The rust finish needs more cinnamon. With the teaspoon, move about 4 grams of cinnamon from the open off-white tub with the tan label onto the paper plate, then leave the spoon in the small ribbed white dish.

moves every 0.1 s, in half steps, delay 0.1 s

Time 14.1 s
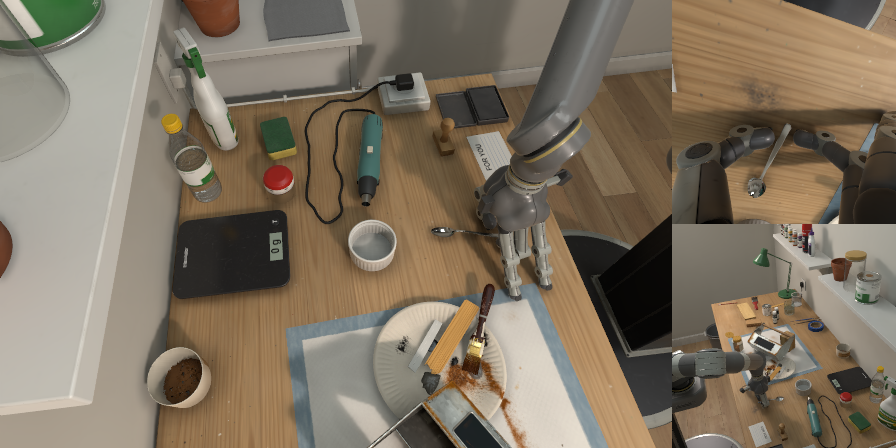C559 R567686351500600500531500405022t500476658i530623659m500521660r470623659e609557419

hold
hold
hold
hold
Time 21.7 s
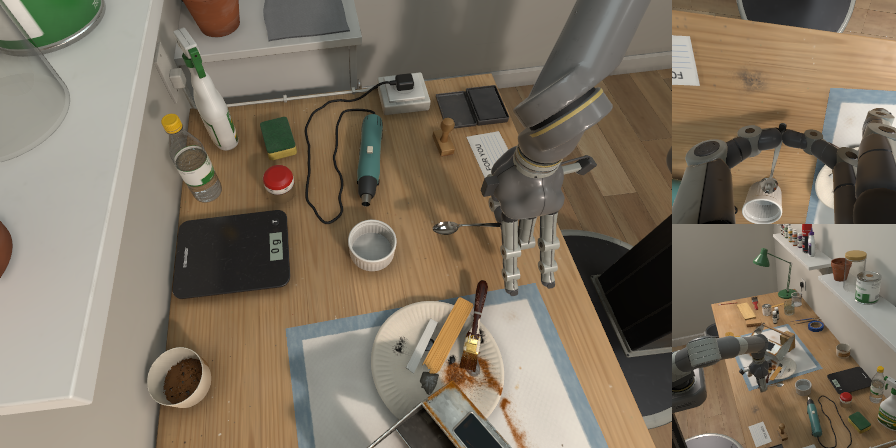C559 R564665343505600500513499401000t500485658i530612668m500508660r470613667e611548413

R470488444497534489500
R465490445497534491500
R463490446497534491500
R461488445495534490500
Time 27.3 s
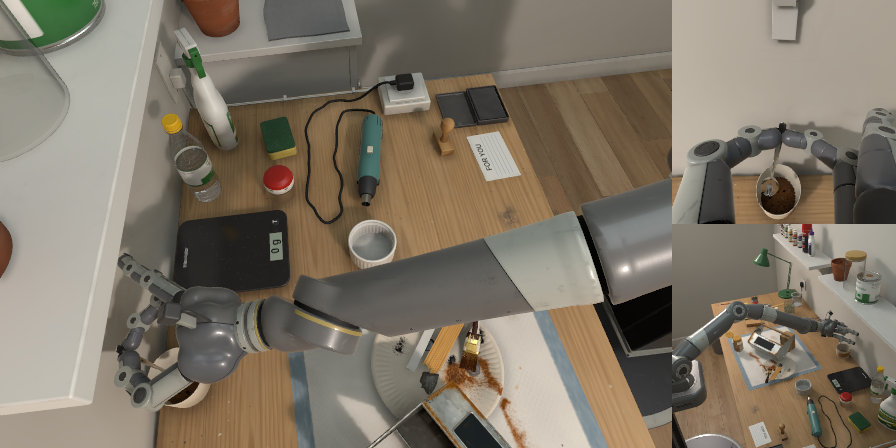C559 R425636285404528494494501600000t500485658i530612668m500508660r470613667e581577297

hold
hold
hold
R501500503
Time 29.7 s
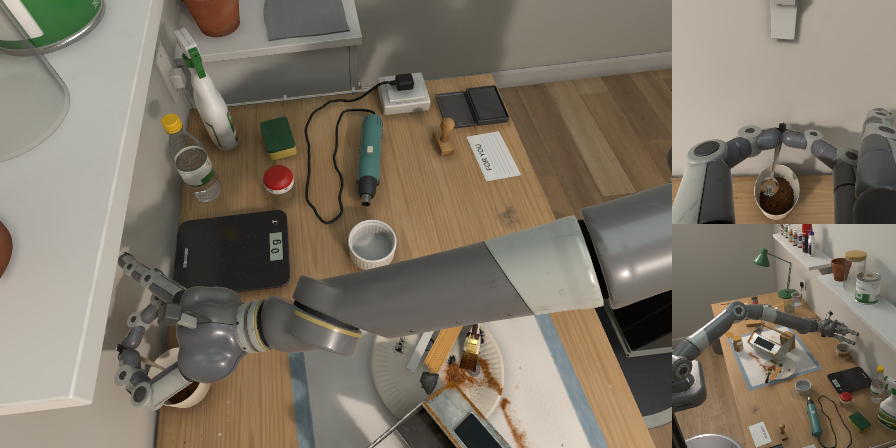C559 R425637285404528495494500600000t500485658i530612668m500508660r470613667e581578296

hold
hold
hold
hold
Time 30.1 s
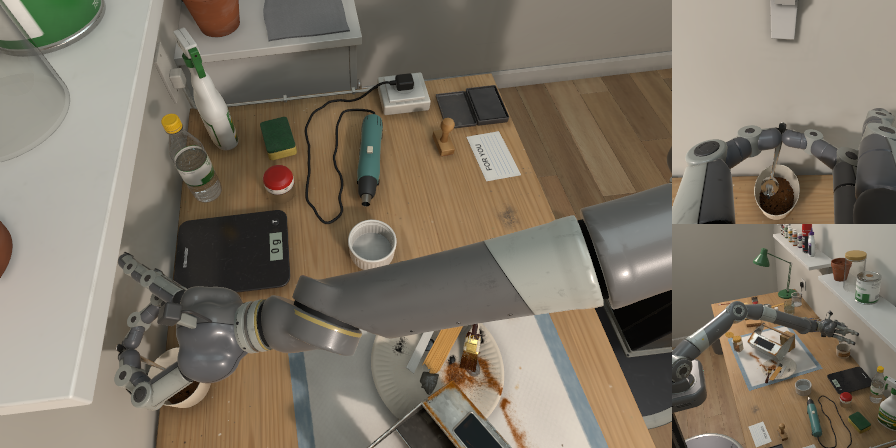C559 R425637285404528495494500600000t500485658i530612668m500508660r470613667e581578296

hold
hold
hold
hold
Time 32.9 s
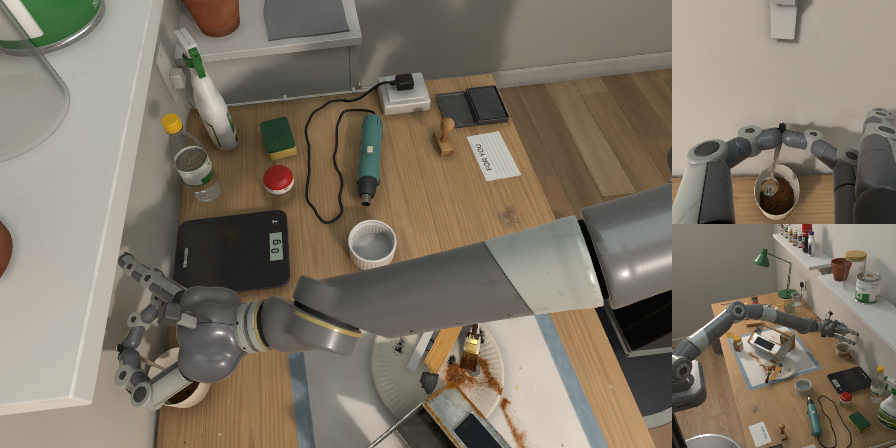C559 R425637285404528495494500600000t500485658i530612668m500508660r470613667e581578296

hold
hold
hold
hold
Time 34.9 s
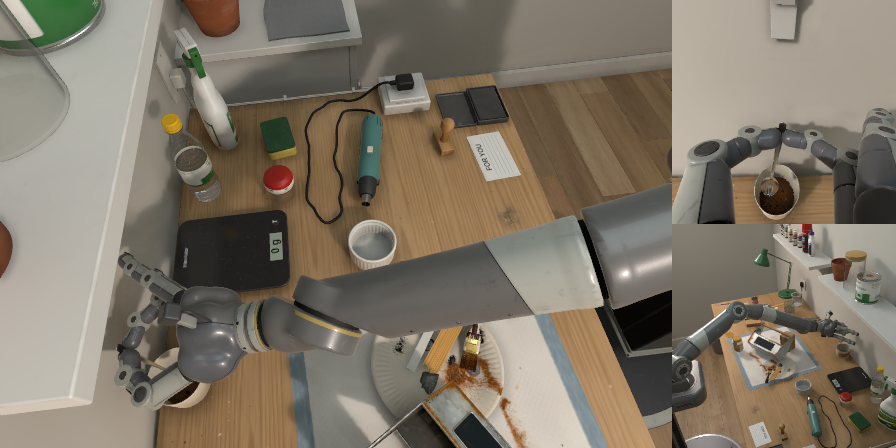C559 R425637285404528495494500600000t500485658i530612668m500508660r470613667e581578296

hold
hold
hold
hold
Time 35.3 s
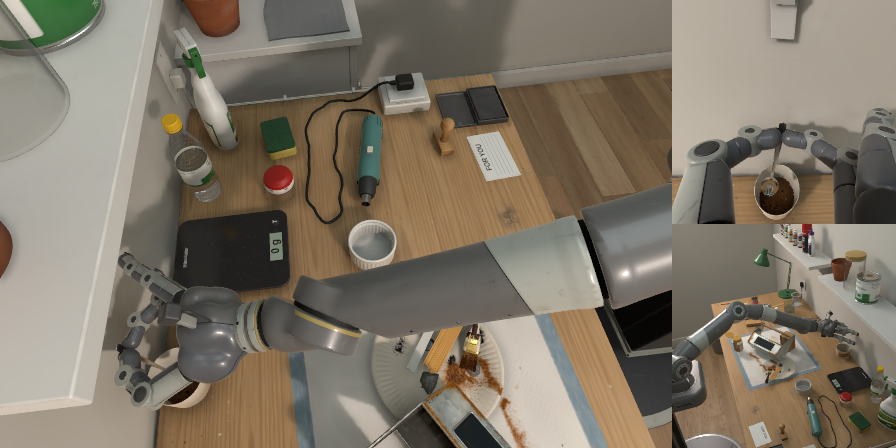C559 R425637285404528495494500600000t500485658i530612668m500508660r470613667e581578296

hold
hold
hold
hold
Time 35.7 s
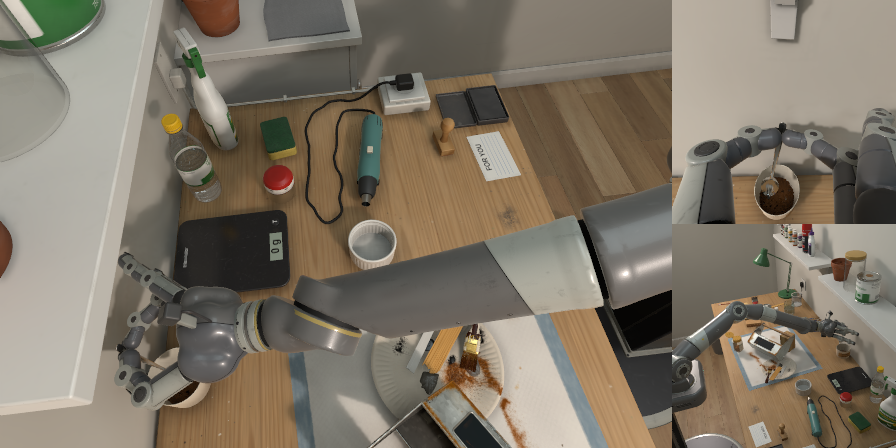C559 R425637285404528495494500600000t500485658i530612668m500508660r470613667e581578296

hold
hold
hold
hold
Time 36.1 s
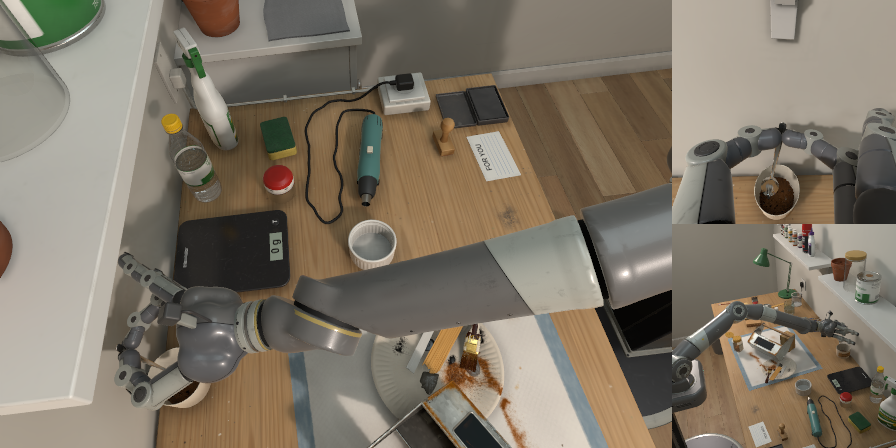C559 R425637285404528495494500600000t500485658i530612668m500508660r470613667e581578296

hold
hold
hold
hold
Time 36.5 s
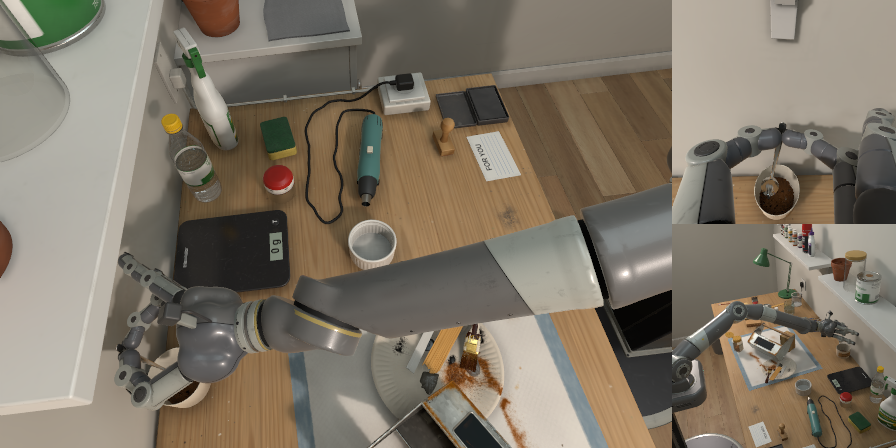C559 R425637285404528495494500600000t500485658i530612668m500508660r470613667e581578296

hold
hold
hold
hold
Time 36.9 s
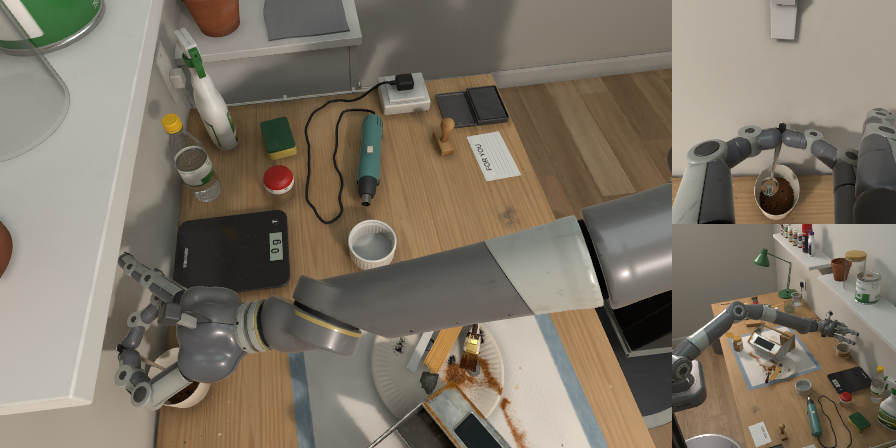C559 R425637285404528495494500600000t500485658i530612668m500508660r470613667e581578296

hold
hold
hold
hold
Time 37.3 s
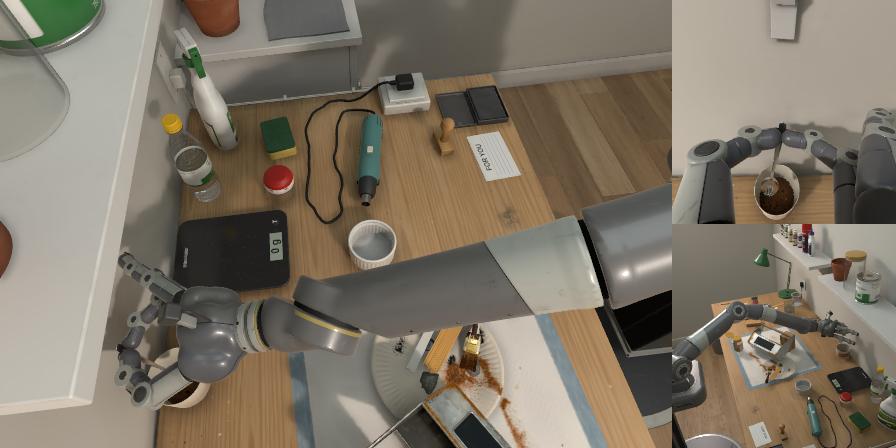C559 R425637285404528495494500600000t500485658i530612668m500508660r470613667e581578296

hold
hold
hold
hold
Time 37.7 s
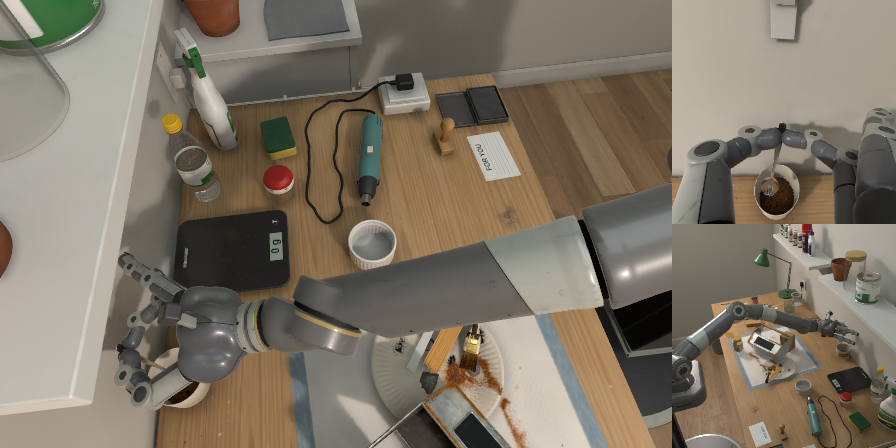C559 R425637285404528495494500600000t500485658i530612668m500508660r470613667e581578296

hold
hold
hold
hold
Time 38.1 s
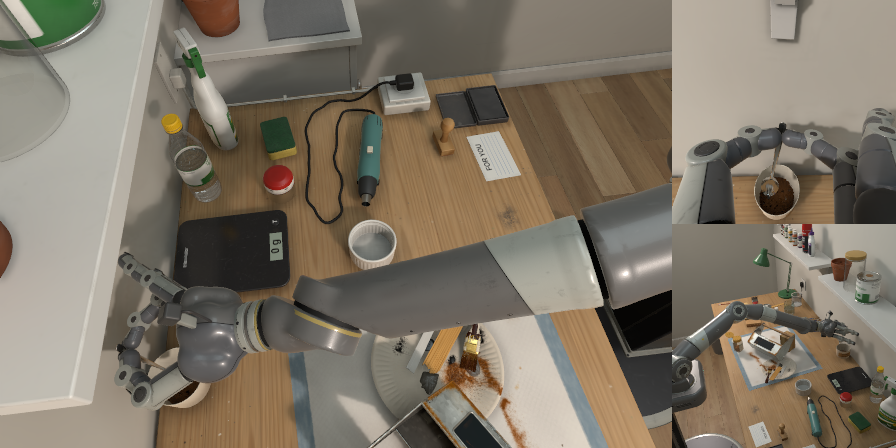C559 R425637285404528495494500600000t500485658i530612668m500508660r470613667e581578296

hold
hold
hold
hold
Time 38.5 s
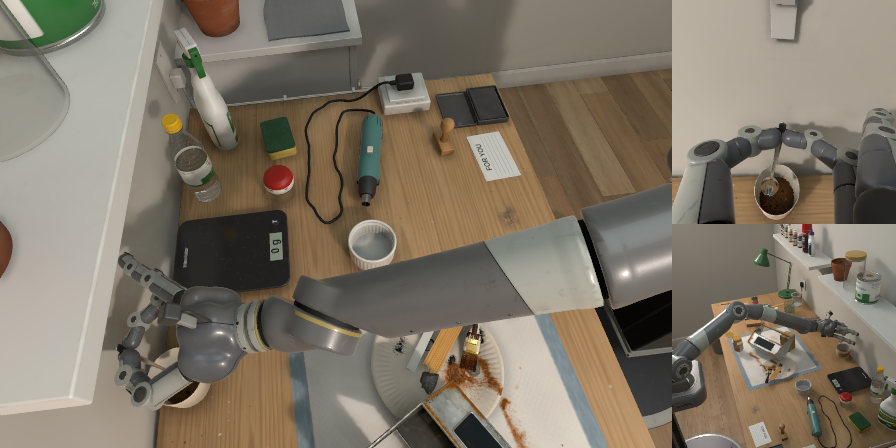C559 R425637285404528495494500600000t500485658i530612668m500508660r470613667e581578296

hold
hold
hold
R497514510
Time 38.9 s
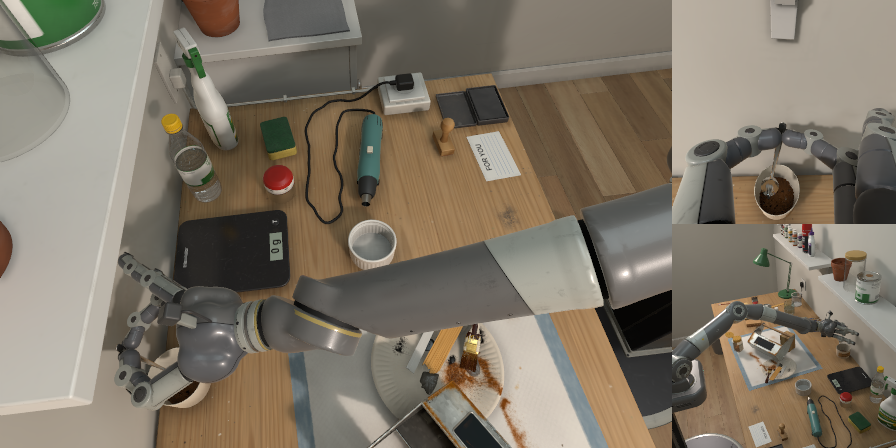C559 R425637285404528495494500600000t500485658i530612668m500508660r470613667e581578296

R496530520
R493546527
R493554529
R496554524499500497500
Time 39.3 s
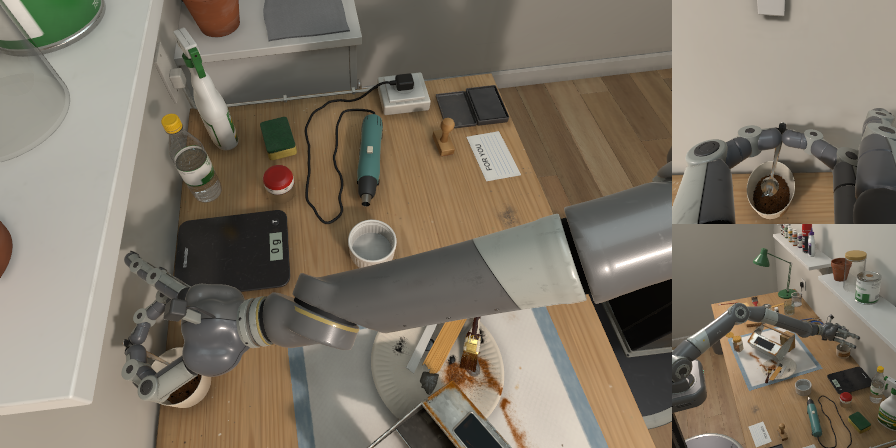C559 R424642289404528495495500600000t500485658i530612668m500508660r470613667e579580299

R503546516500498494500
R508530513501498490500
R510516514502496488500
R515508513502494488500
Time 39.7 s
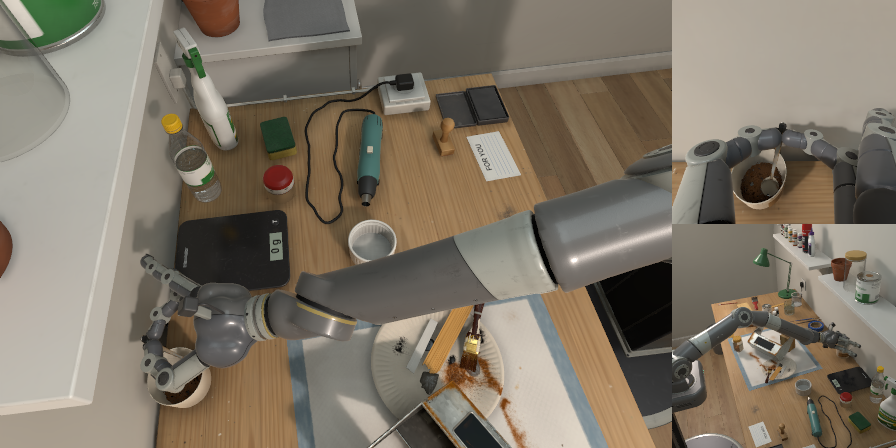C559 R424653293405532494494500600000t500485658i530612668m500508660r470613667e576582303

R516506516504492487500
R519504512505488485500
R523504514505484483500
R525504514508484482500
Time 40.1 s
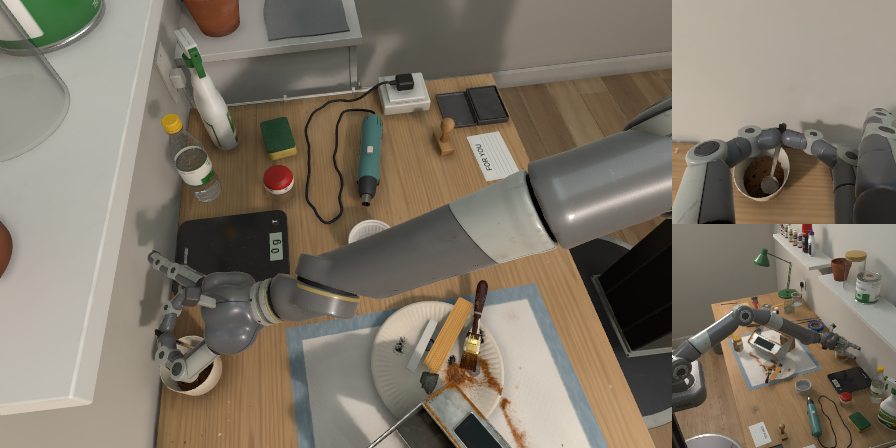C559 R428655296409541490488498599000t500485658i530612668m500508660r470613667e574574311

R525504512508484482500
R529504514507486485500
R532502519506490489500
R538502520
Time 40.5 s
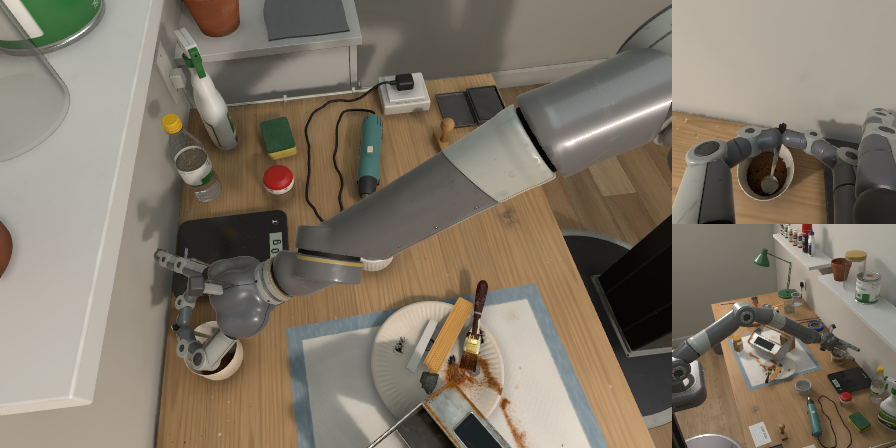C559 R434656299416552483477494597000t500485658i530612668m500508660r470613667e573565325

R541500524
R540500527
R534500526
R529502520
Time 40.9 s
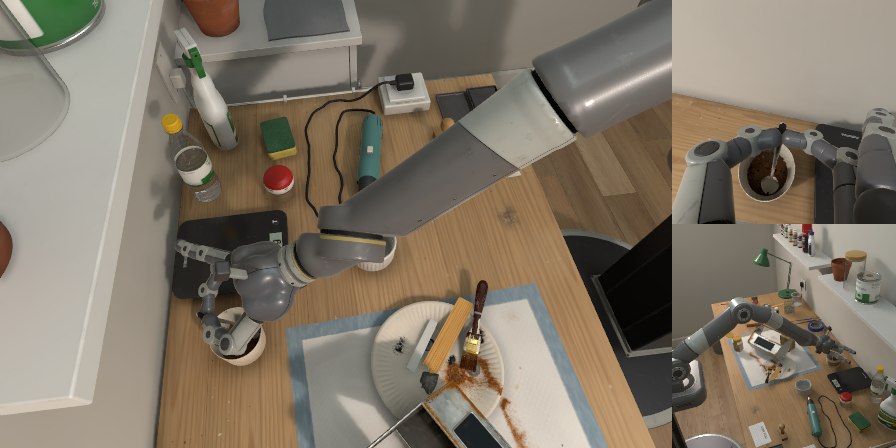C559 R443656304418554482475493597000t500485658i530612668m500508660r470613667e576557329

R521498513
R503488503
R484474491
R473460485
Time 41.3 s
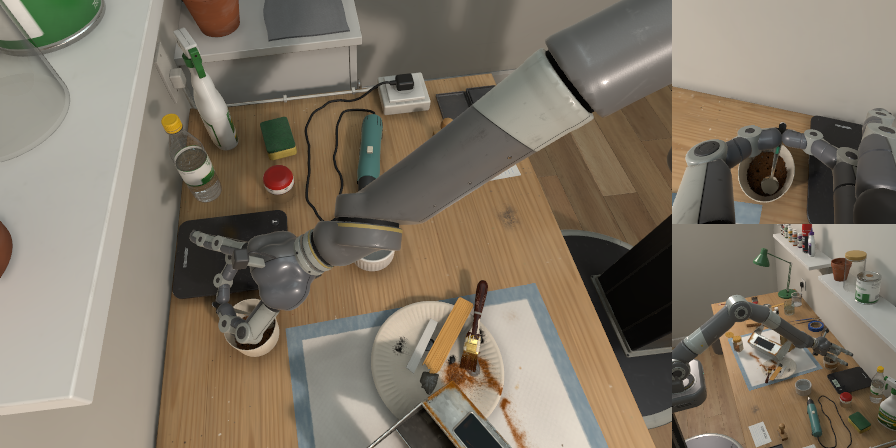C559 R447655307418554482475493597000t500485658i530612668m500508660r470613667e578554331

R471448486
R475452492
R482466496
R490482497
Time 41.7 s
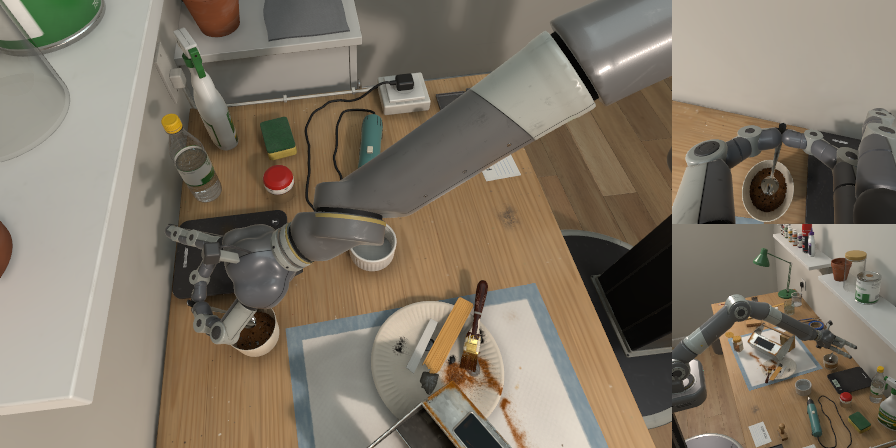C559 R441646304418554482475493597000t500485658i530612668m500508660r470613667e578553332

R498494499
hold
hold
hold
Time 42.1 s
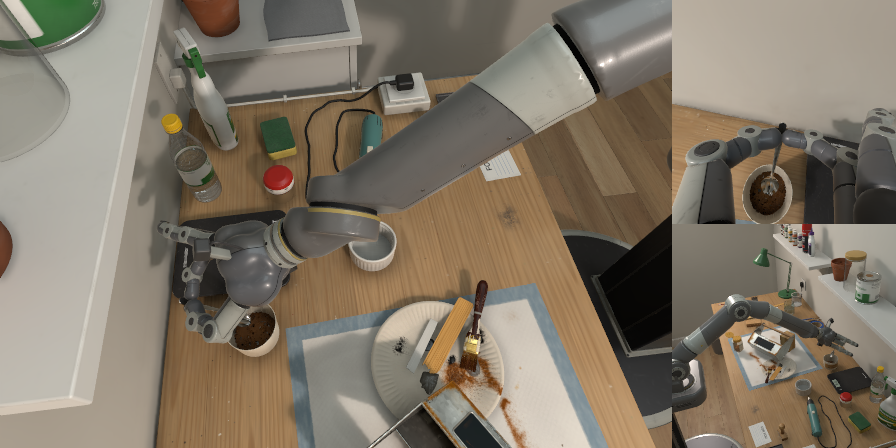C559 R440643304418554482475493596000t500485658i530612668m500508660r470613667e578552332

hold
R501500498
hold
hold
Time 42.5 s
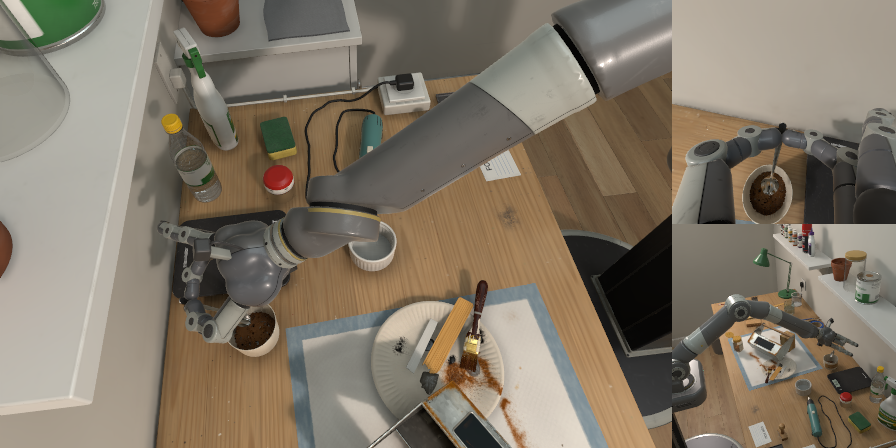C559 R440643304418554482475493596000t500485658i530612668m500508660r470613667e578552332

hold
hold
hold
hold
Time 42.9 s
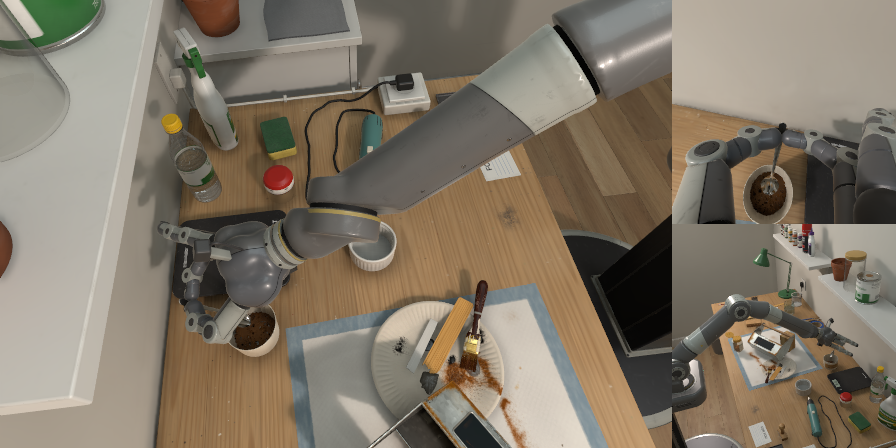C559 R440643304418554482475493597000t500485658i530612668m500508660r470613667e578552332

hold
hold
hold
hold
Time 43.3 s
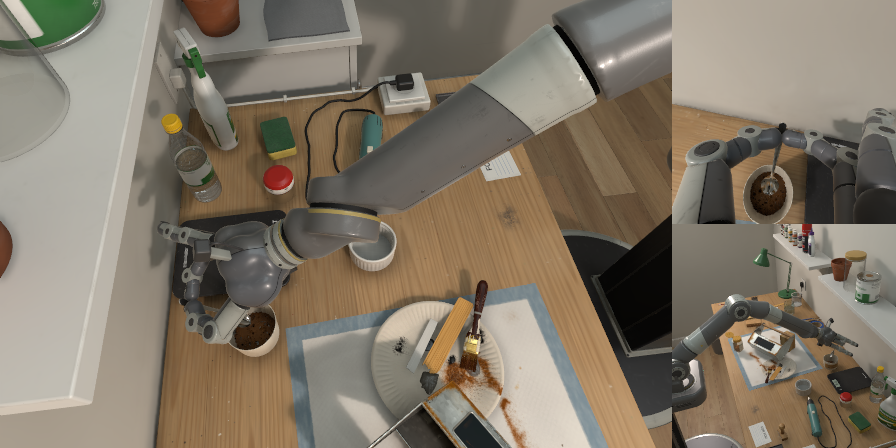C559 R440643304418554482475493597000t500485658i530612668m500508660r470613667e578552332

hold
hold
hold
hold
